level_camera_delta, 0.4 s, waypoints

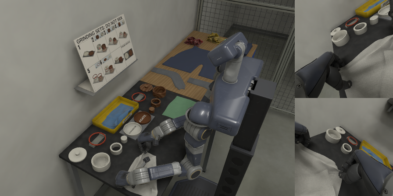R -21 1102 892, -10 99 -11, -93 -6 35, 0, tips 15 31 124, 18 45 124, 7 44 67, -10 42 60, -21 41 54. L -102 1154 720, 6 99 12, 89 0 -46, 36, tips 15 -8 124, 14 -75 127, 6 -43 74, -10 -40 66, -21 -39 59. Base. Camera 1170, 0 63 78, 100 -1 0

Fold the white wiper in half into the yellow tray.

R501500499t501505499i500497499m500500500r500500500l500500499 L503504498500500499464t503462492i506537486m500500497r500500498l500500498 B500500500
